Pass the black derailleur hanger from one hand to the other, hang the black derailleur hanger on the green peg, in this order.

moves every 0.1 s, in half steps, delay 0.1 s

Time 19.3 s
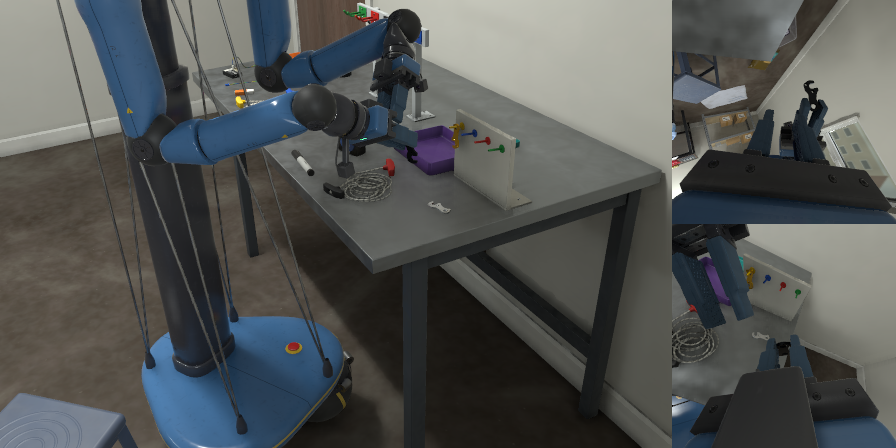C531 R530633540572553545568460438020e409620531 L518629558480559422565449444030e459621624

R598532507516534532500 L469506549
R597530509523538532500 L478506529
R598526512527542532500
R580520512523538526500
R552512511514526517500
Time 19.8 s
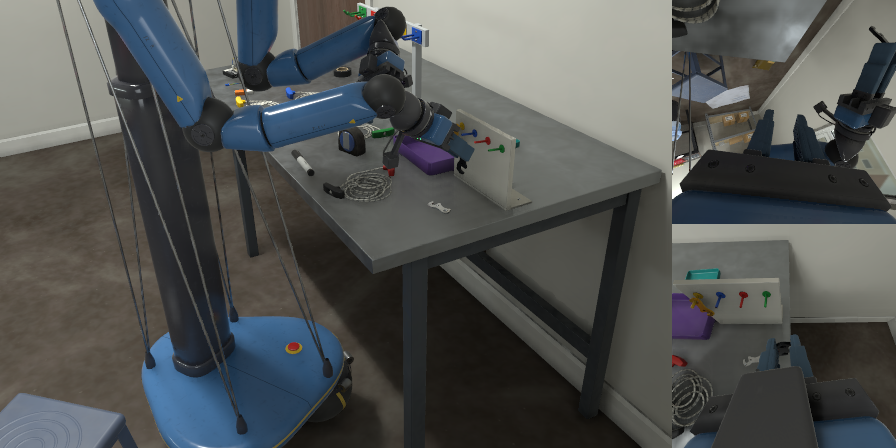C531 R557641542567566533550493414020e436614530 L512630567480559422565449444030e449620625

R525506507509514509500 L499500502
R508500502505508504500
hold
hold
hold
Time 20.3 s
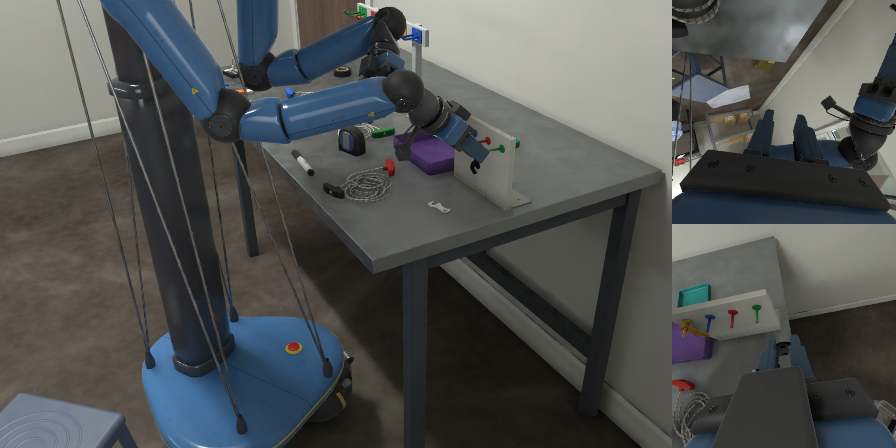C531 R562643544566569530541501409020e444610531 L512630567480559422565449444030e449620625

hold
R501508516
R503516532
R507520543499498497500
R511520547
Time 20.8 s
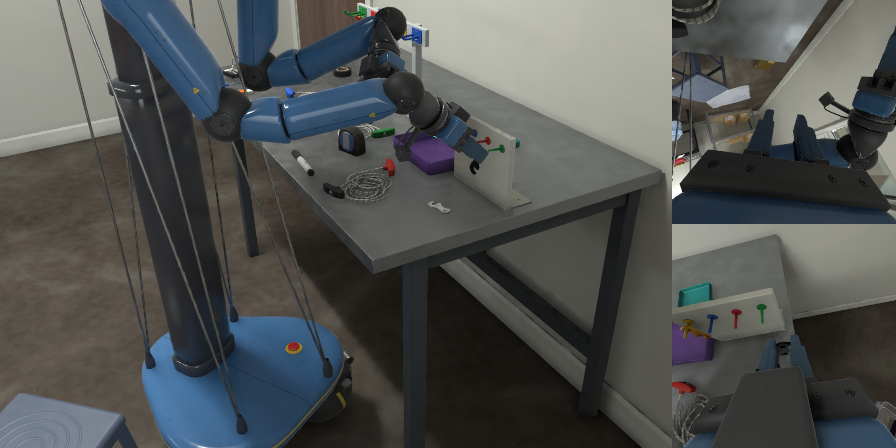C531 R563645548566569530541500409020e444610532 L512630567480559422565449444030e449620625

R516518542
R518514532
R518510524
R515506516
R511502509
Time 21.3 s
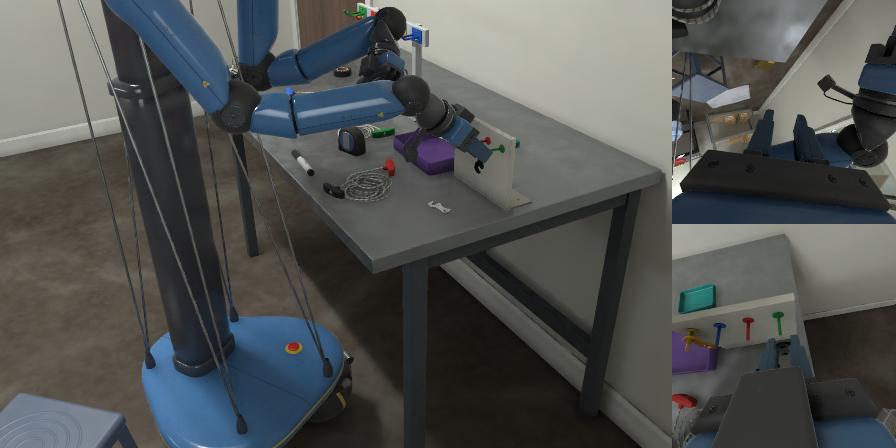C531 R567650557566568530542500409020e448608535 L512630567480559422565449444030e449620625

R508500506
R509500504
R513502506
R515500507
R515502507
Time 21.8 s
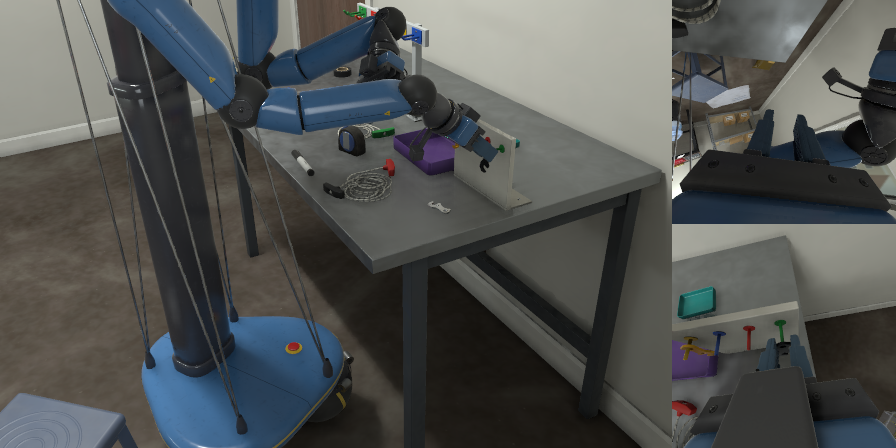C531 R571650559567568530542500409020e451606536 L512630567480559422565449444030e449620625

R515502507
R513500506
R513502506
R512502508
R506502505
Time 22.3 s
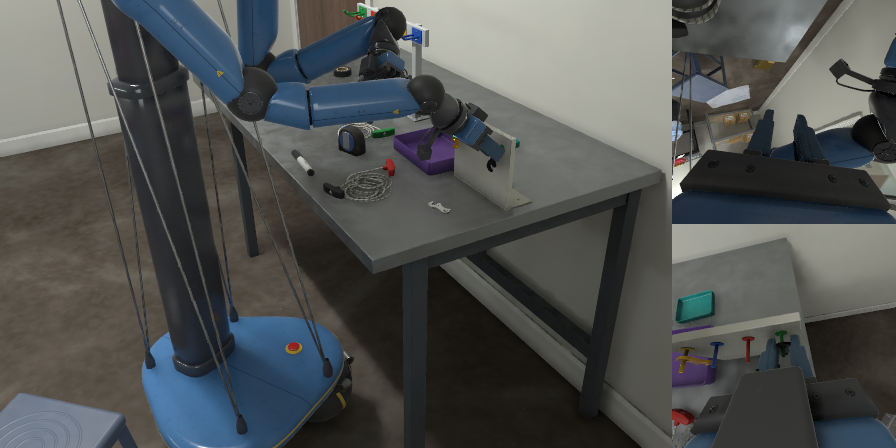C531 R575651561567568530542500409020e456603537 L512630567480559422565449444030e449620625

hold
hold
R500498500500500500514
hold
hold
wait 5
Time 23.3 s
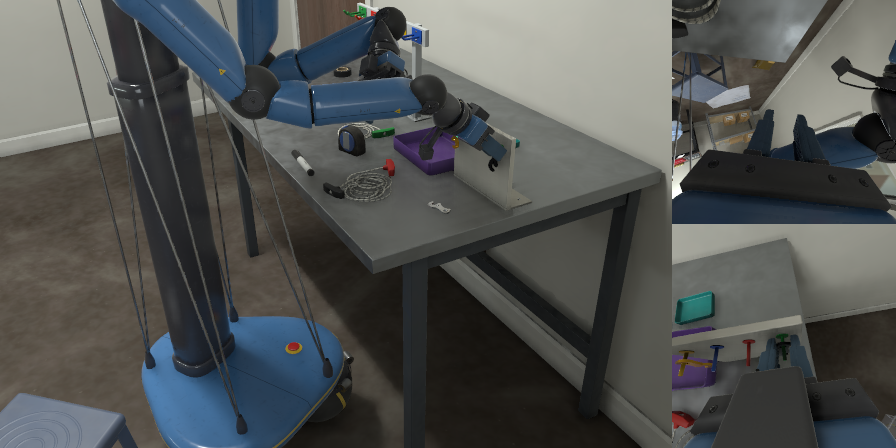C531 R575651561567568530542500409020e457603537 L512630567480559422565449444030e449620625

hold
hold
R498500499
R493498497
R485494493
